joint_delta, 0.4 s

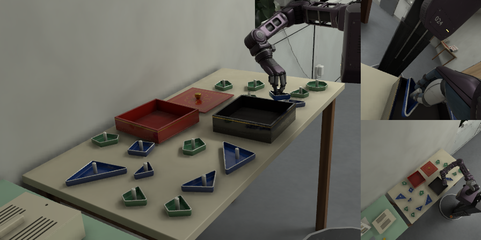R joints 92 40 -105 110 128 -71 -88, 342 -67 124, -5 3 -100, -83 55 6, 6, tips 12 30 105, 20 50 106, 5 49 105, -8 34 51, -18 33 47. Torso joints 649. Base. Camera 28 1420 673, 40 -83 -40, -91 -40 -8

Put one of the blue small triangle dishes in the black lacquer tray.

R498489496482502483493494t501506498i500496500m500498500r500500500l500500500 B500500500
